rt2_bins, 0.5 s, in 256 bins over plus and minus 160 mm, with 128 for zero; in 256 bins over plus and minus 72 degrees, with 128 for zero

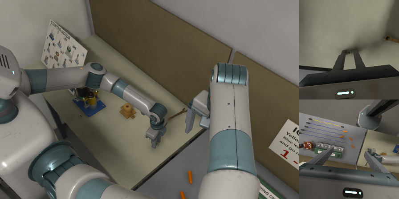R 424 -429 537, 0 0 -100, 0 100 0, 128. L 557 -116 14, 0 0 -100, 98 19 0, 32. Base. Camera 11 -585 1202, 47 45 -76, 69 -72 1

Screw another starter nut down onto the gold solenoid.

0 128 128 128 128 128 128 0 128 128 128 128 128 128 255 128 128 128
